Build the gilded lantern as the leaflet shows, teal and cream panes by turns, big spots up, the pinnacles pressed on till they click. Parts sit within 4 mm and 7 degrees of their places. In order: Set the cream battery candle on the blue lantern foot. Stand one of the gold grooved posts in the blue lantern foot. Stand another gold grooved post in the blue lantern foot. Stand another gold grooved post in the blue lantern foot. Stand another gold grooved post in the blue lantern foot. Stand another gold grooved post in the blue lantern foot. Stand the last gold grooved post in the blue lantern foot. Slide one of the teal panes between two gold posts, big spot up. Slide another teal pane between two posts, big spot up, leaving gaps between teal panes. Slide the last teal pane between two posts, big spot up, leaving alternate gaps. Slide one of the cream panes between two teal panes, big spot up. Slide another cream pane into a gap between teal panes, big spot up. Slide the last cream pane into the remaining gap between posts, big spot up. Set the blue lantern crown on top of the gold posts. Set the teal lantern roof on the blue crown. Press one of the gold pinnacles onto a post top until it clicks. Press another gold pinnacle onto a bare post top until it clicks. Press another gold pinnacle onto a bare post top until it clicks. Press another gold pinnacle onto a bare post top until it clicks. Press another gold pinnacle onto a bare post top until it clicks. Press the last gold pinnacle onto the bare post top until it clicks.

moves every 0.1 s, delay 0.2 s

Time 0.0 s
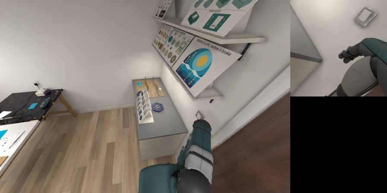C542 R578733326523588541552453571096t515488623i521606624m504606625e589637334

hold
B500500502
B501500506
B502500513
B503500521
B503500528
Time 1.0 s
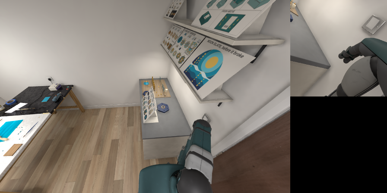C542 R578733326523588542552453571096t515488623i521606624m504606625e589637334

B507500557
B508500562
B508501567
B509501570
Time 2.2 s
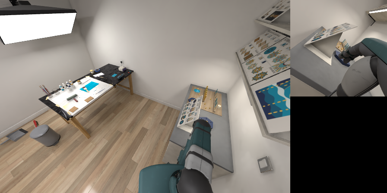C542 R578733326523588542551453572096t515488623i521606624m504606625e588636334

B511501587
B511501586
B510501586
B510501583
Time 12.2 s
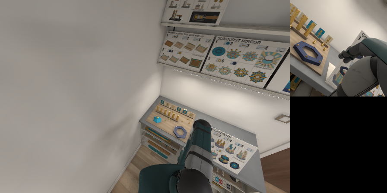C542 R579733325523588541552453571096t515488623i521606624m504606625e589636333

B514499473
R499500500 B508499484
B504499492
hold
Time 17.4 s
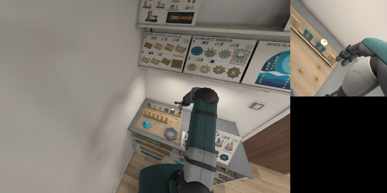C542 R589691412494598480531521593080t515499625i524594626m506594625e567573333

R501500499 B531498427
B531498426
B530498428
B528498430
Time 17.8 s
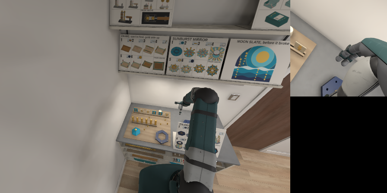C542 R589691412494598480531521593080t515499625i524594626m506594625e567573333

B525498439
B521499449
R499499500 B516499462
B510500474
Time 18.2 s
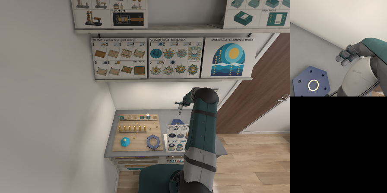C542 R589691411493598480531521593080t515499625i524594626m506594625e566573333

hold
R499499498
hold
hold
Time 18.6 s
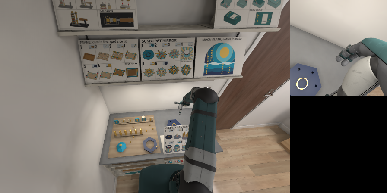C542 R589691412493598480531521593080t515499625i524594626m506594625e566573333

hold
hold
R500500500
hold
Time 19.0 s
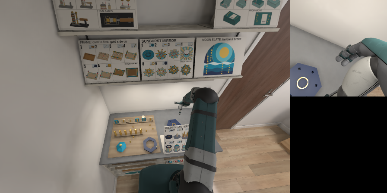C542 R589691412493598480531521593080t515499625i524594626m506594625e566573333

hold
R500501500
R500505500e500505500
R500511500e500511500
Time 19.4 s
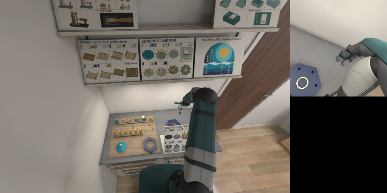C542 R589691412493598480531521593080t515499625i524594626m506594625e566573333

R500517500e500517500
R500521500e500521500
R500526500e501525501
R500527500e501525502
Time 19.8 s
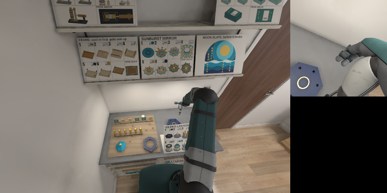C542 R589692412493598480531521593080t515499625i524594626m506594625e566574333

R500523500e500522501
R500520500e500520500
R500518499e500519499
R500520499e500520499
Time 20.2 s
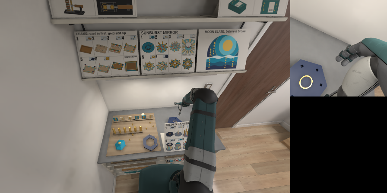C542 R589693412493598480531521593080t515499625i524594626m506594625e567575334

R501521500e500522500
R501522500e500522500
R500522500e500522500
R500522500e500522500
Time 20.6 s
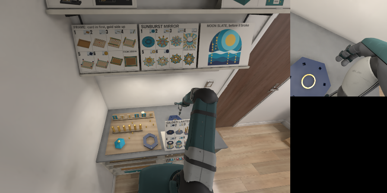C542 R589693412493598480531521593080t515499625i524594626m506594625e567574334

R500521500e500521500
R500520500e500520500
R500520500e500520500
R500520500e500520500
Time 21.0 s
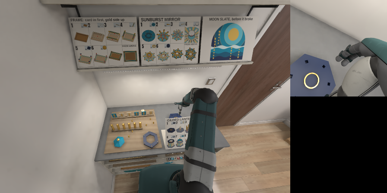C542 R589693412493598480531521593080t515499625i524594626m506594625e567574334

R500520500e500520500
R500519500e500520500
R500517500e499518499
R500512500e499515498
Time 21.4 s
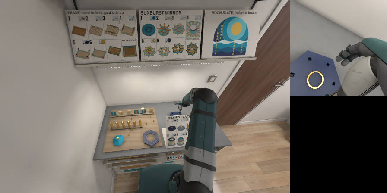C542 R589693412493598480531521593080t515499625i524594626m506594625e567574334

R500507500e499509498
hold
hold
hold
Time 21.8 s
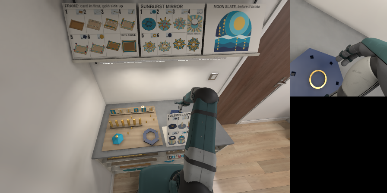C542 R589691412493598480531521593080t515499625i524594626m506594625e566573333

hold
R501504503
R502509508
R503518515
R504524521501499500500
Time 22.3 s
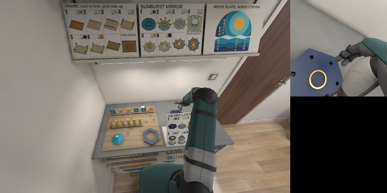C542 R589692413493598480531521593080t515499625i524594626m506594625e567575334

R504528523
R504528522502500499500
R503525517
R502520511
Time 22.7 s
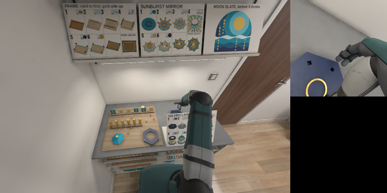C542 R591702421494598480530521593080t515499625i524594626m506594625e568589340

R501517505
R500514501
R500509500
R500506500
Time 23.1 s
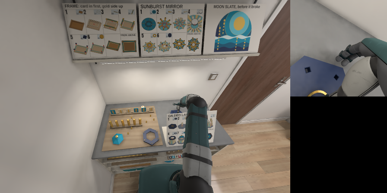C542 R591710425494598482530519593080t515499625i524594626m506594625e569597343

hold
R500501500
hold
R500500500500500500500
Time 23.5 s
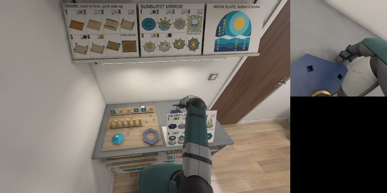C542 R591713425494598482530519593080t515499625i524594626m506594625e569598343

hold
R500500502
R499500505500499500500
R499500509
R498500513500499500500
R498500516
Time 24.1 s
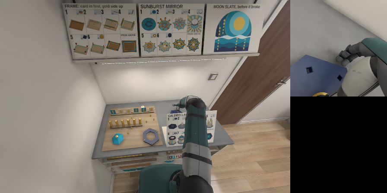C542 R591713427494598482530519594080t515499625i524594626m506594625e569600344

R498500517500499500500
R498501516500499500500
R498501515501499500500t501502500
R498500512501499500500t500501500
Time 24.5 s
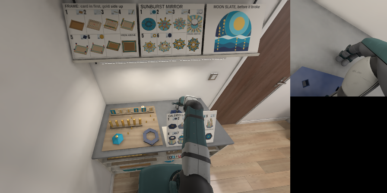C542 R591713433494598481528520594081t515498624i524594626m506594625e568607345

R499500508
hold
hold
hold
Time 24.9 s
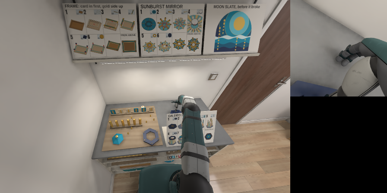C542 R590713438495598482528519594080t515500624i524594626m506594625e567611346

R497499499502499499500
R494497499504499499500
R489495497506499498500
R485495496508498498500
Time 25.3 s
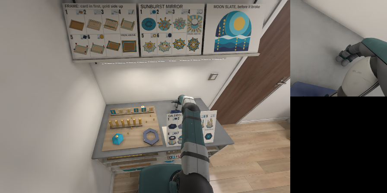C542 R589713437496599484527517595080t515500624i524594626m506594625e566608345

R484495495509498498500
R486496496508498498500
R491500497505499499500
R496504499502499499500
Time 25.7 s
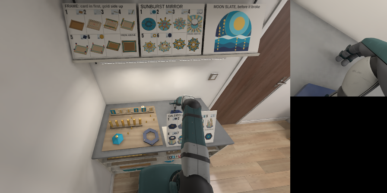C542 R584710436499600495525505597080t515500624i524594626m506594625e564599345

R498505500
R499503500500500500500
hold
Rt501500500
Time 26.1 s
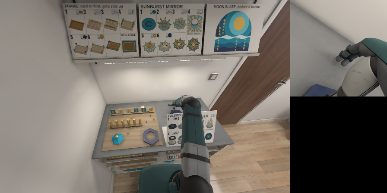C542 R582711436500600498524502597080t514499624i524594626m506594625e563599345

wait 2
R500503500
R500504502t502500500
R499504503
R499503504
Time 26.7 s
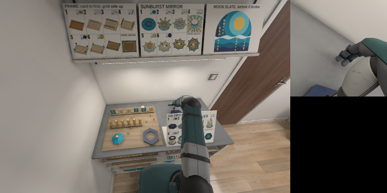C542 R582711437500600498524502597082t514497624i524594626m506594625e563599345

R499503505
R500503505501500500500t503504501
R500503504
R500502504t503506502
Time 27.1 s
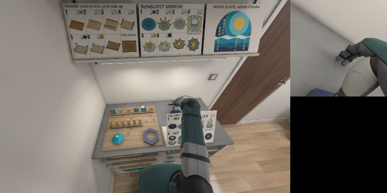C542 R582711439499600498524502597084t514495624i524594626m506594625e563601346

R500503504t503507502
R500503502t502507501
Rt502508501
Rt503509501
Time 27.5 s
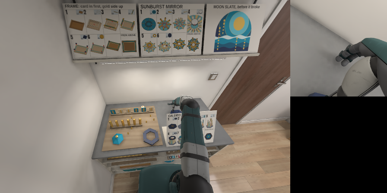C542 R581711440499600498524502597084t515496624i524594626m506594625e563602346

Rt503510501
R500503502
R500504503t502510501
R500504504
R500504504
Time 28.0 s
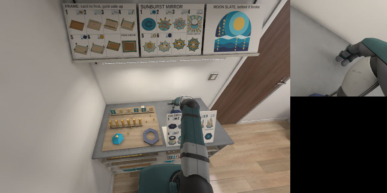C542 R581711440499600498523502597081t516498624i524594626m506594625e563603346

R500504505501499499500
R500504505
Rt501509501
hold
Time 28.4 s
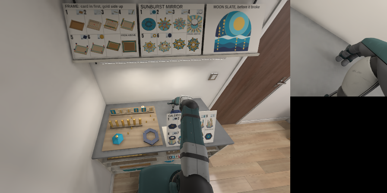C542 R581711442500600498522502597080t516499624i524594626m506594625e563604346

R501505501
hold
hold
R501501500t501507500
R499497500501500500500t500509500i500495500m500494500
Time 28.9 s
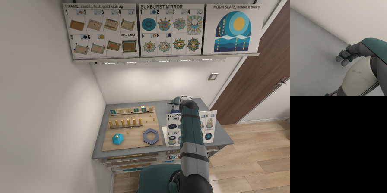C542 R581711442500600498522502597079t516500625i524594626m506594625e562605347

R491489500500498500500t499512500i500489500m500488500
R480481499499495499500t499509500i500489500m500488500
R465477498498491498500t499503500i500490500m500494500
R451478498497488498500t500502500i500496500m500495500
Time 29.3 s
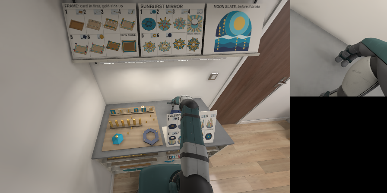C542 R578708442500600497521503598062t516510625i524587626m506587625e560600345

R440479497496485497500t500498500i500500499m500499500
R435480496495484497500t500509499i500497499m500494499
R432480497495483497500t500501500i500498500m500498500
R431481497495483497500t500510499i500494500m500494499
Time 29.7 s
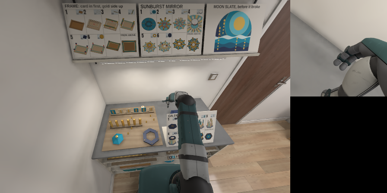C542 R558699441505600493502507600054t515513625i524581625m506581625e550591345

R431482496496483496500t500497500i500500501m500501500
R431484496496483496500i500501500
R430489496496482496500
R430495496496483496500
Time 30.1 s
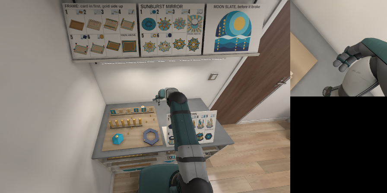C542 R530691439513599489478514597045t515518624i524578626m506578625e536588343

R436501496497484497500
R445504496497487497500
R460505497498490498500
R475504499499494499500
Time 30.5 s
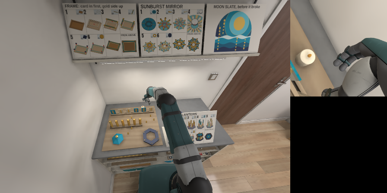C542 R503689438521597488456520588050t515514624i524579625m506579625e524594344

R488502499
hold
R499500500500500500500
hold
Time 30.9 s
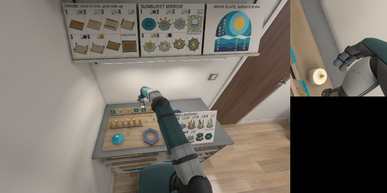C542 R494691437523597488450522584050t515514624i524579625m506579625e521597344

hold
R500506500
R501513500
R501522501
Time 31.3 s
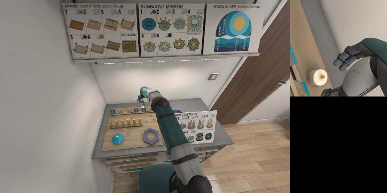C542 R494691437523596488450523584050t515514624i524579625m506579625e521598344

R501529501
R500530500
R500526500t500505500i500495500m500496500
R500519500
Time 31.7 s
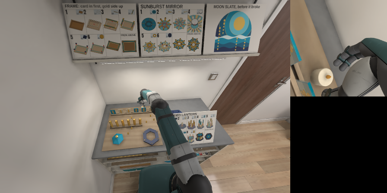C542 R494703438523596488450523584050t515514624i524579625m506579625e521606345

R500513500t500510500i500490500m500490500
R500506499t500504500i500499500m500499500
Rt501514498i499494499m500494499
Rt500502500i500498500m500499500
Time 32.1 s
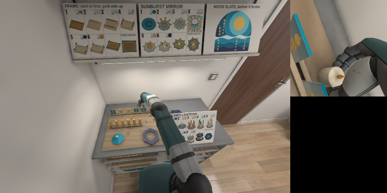C542 R494708437523596488450523584037t515521624i524572625m506573625e520610346

Rt501513497i499491498m500492498
Rt502523493i499485497m500487496
Rt503530490i498483496m499485495
Rt502529490i498484496
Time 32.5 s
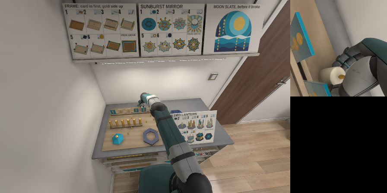C542 R494708437523596488450522584033t516524624i524571625m506571625e520610346

R501496500t502530490i498482496m499484495
R501491500t502528490i498483495m500485495
R500483499t502526492i498484496m500486496
R501475499t502523493i498487496m500489496
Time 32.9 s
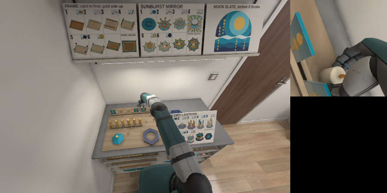C542 R494707437523596488450522584031t515525624i524570626m506570625e521609346

R507466498500501500500t501519495i499489498m500490497
R515461497500502500500t501516496i499490498m500492498
R527459493500504500500t501514496i499491498m500493498
R539460490500506500500t500513497i499492498
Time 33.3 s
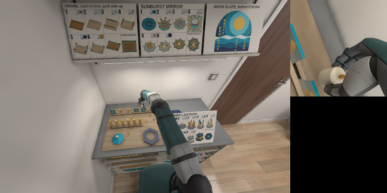C542 R496696437523597488451522584032t515524624i524570626m506570625e522596344

R550468487500508500500t500511497m500494498
R558479485499509500500t501514497i499491498m500493498
R564493484499510500500t501517496m500492497
R567505484499511500500t502519495i499490497m500491496
